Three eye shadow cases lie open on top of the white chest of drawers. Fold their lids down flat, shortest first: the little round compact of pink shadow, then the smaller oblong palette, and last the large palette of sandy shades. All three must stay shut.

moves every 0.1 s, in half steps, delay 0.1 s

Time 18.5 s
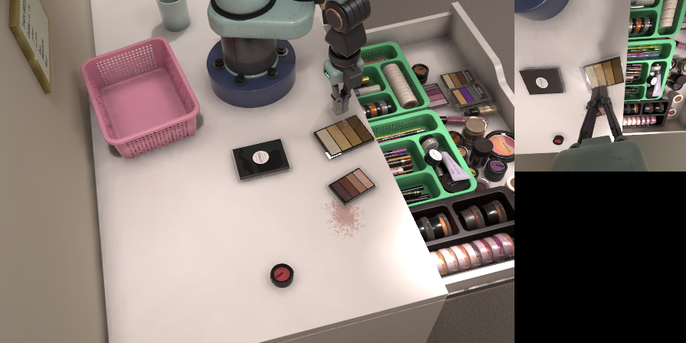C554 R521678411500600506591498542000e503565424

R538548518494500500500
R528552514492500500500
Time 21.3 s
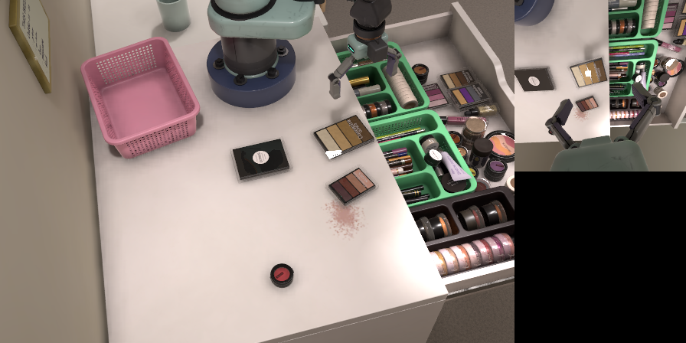C554 R528670415500600500591500542092e501561433

hold
hold
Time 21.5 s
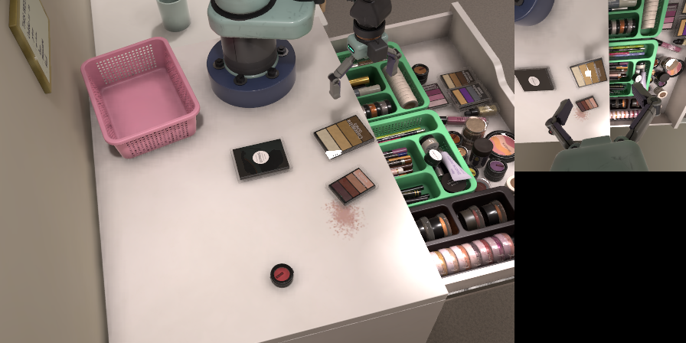C554 R528670415500600500591500542092e501561433

done
